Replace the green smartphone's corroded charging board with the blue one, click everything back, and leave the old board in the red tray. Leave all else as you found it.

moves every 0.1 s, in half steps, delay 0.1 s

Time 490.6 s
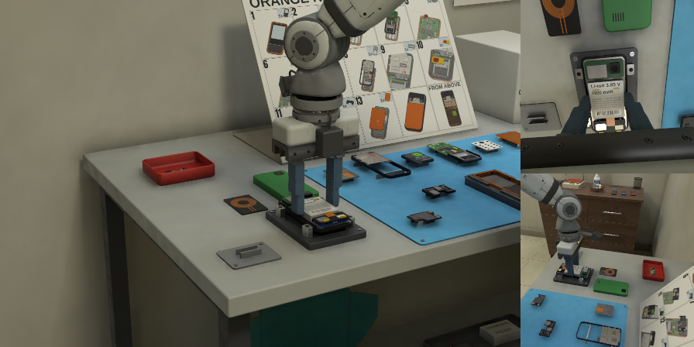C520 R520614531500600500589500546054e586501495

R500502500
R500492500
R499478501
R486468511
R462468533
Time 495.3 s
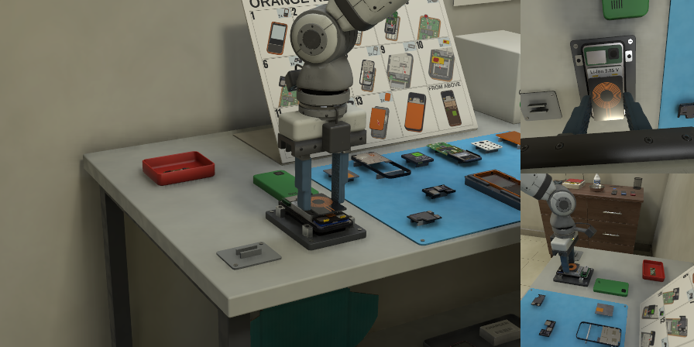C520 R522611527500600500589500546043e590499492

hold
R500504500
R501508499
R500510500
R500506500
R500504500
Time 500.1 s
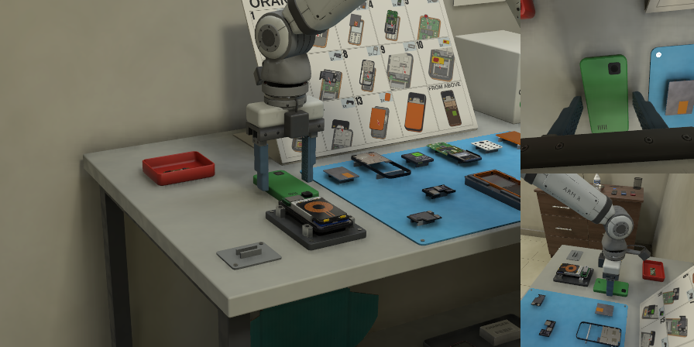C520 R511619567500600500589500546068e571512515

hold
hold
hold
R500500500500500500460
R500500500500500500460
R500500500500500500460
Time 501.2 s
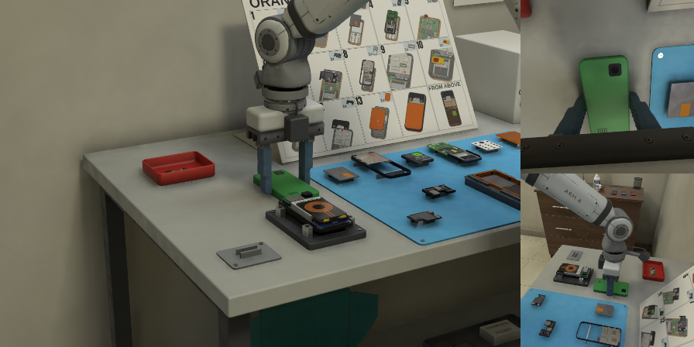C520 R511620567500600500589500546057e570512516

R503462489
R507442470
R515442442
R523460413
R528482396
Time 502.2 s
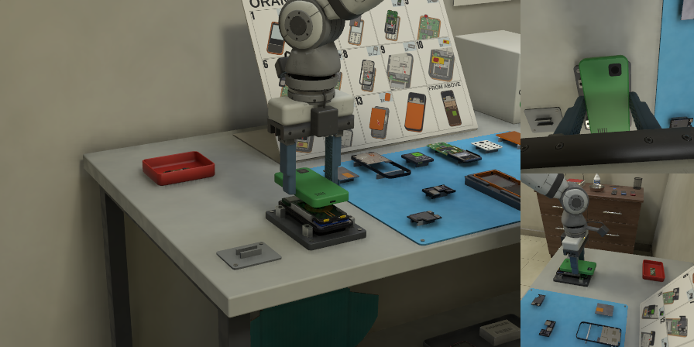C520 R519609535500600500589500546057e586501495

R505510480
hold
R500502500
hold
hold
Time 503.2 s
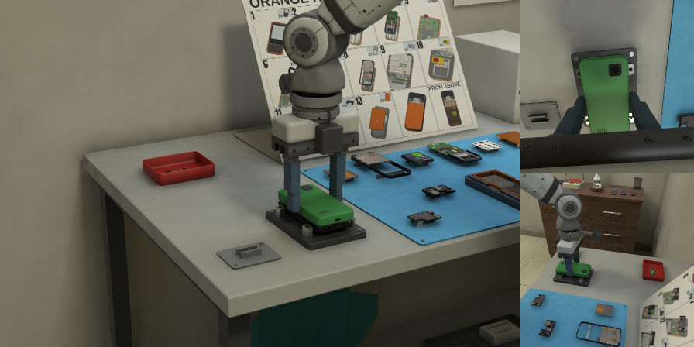C520 R520614531500600500589500546057e586500494

R500506500
hold
hold
R500510500500502500500
R500518500
R500526500
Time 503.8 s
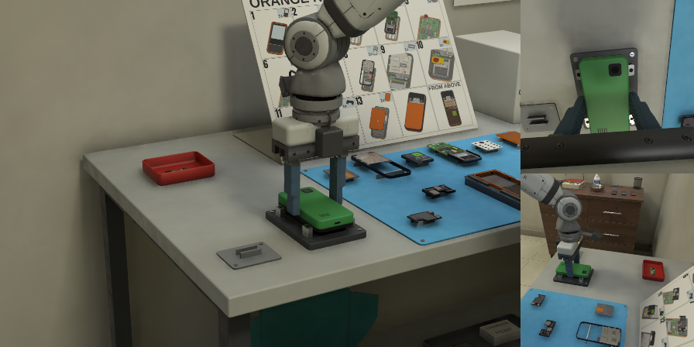C520 R520614531500600500589500545057e585501495

R500532500
R500532500
hold
R500522500
R500512500
R500508500
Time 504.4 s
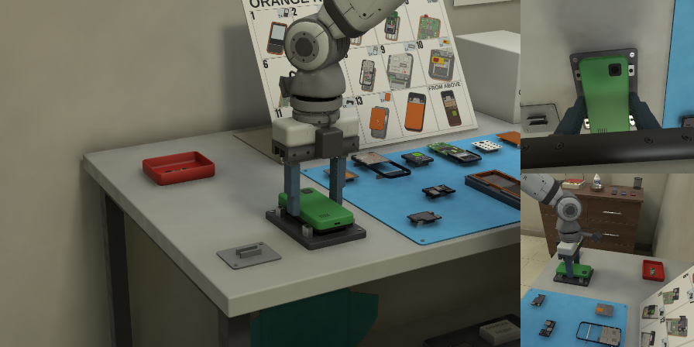C520 R520614531500600500589500545057e585501495

R500504500
hold
hold
R500504500500500500523
hold
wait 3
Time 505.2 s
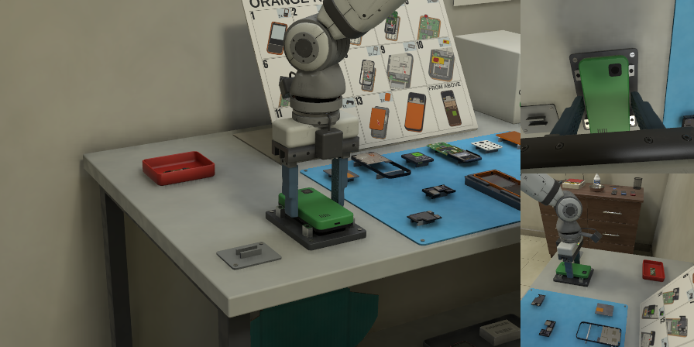C520 R520615531500600500589500545068e585501495

hold
R500498500
R500484500
R500466500
R501442499
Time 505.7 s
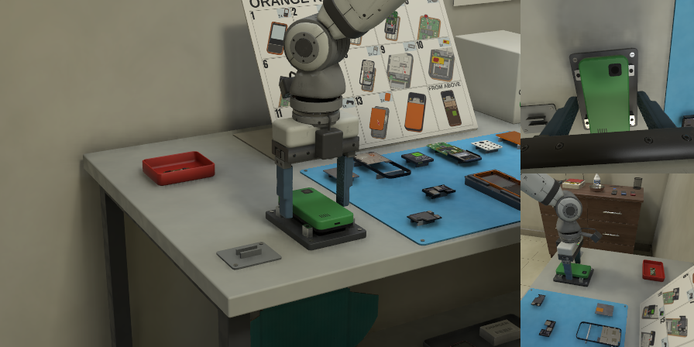C520 R520613531500600500589500545080e587500494

R503428497
R504428493
R506440489
R505462486
R508480486
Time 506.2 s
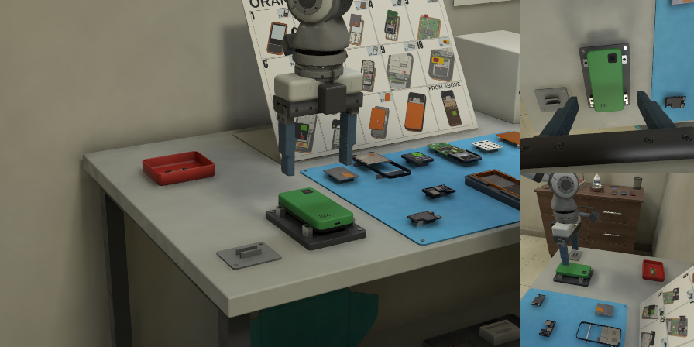C520 R521596530500600500589500545080e595498489

R507492490
hold
hold
hold
hold
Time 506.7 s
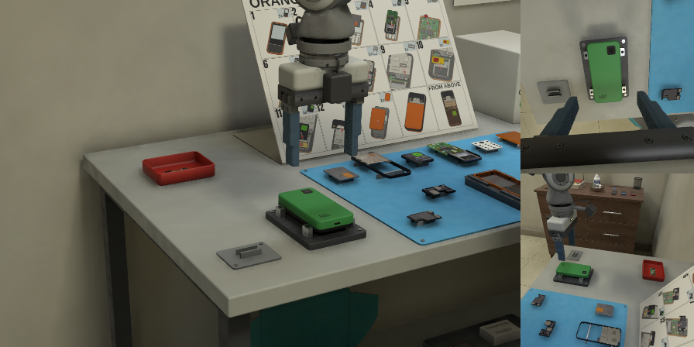C520 R522595528500600500589500545080e597497488

hold
hold
hold
hold
hold
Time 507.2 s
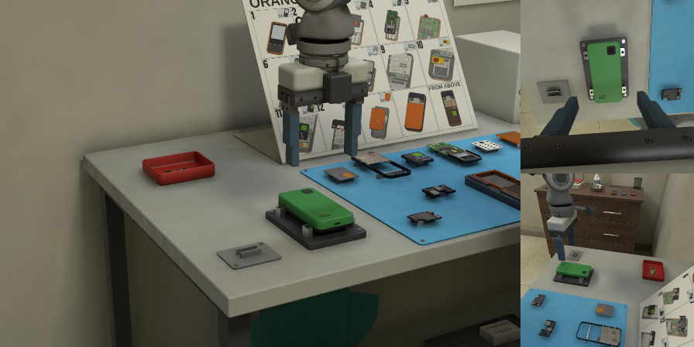C520 R522595528500600500589500545080e597497488

done
